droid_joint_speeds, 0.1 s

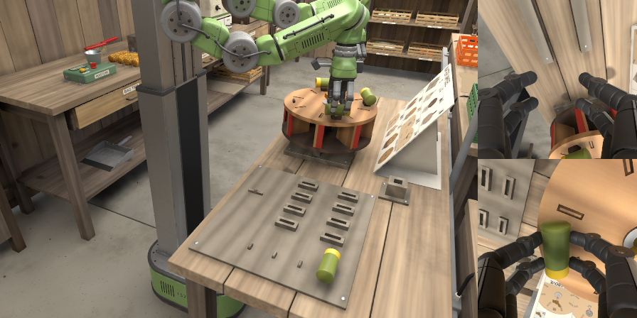R joints -31 -2 51 65 112 151 33, 463 8 1003, 4 -7 -100, -38 92 -8, 26, tips 18 -22 145, 18 20 145, -18 20 145, -18 -22 145. L joints 40 -13 76 44 124 148 -119, 397 443 1008, -4 -13 -99, 94 -34 1, 50, tips 18 33 147, 18 -33 147, -18 -33 146, -18 33 147. Torso joints 828. Base. Camera 632 -1010 1414, -37 77 -52, 90 44 1

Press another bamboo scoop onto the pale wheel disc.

[0.00, -0.05, 0.17, -0.06, -0.11, 0.12, -0.11, 0.91, 0.000, 0.000, 0.000, 0.000, 0.000, 0.000, 0.000, 0.000, 0.000, 0.000, 0.000, 0.000, 0.00, 0.00, 0.01, -0.01, -0.01, 0.01, -0.01, 0.60, 0.000, 0.000, 0.000, 0.000, 0.000, 0.000, 0.000, 0.000, 0.000, 0.000, 0.000, 0.000, 0.000, 0.000, 0.000, 0.00]
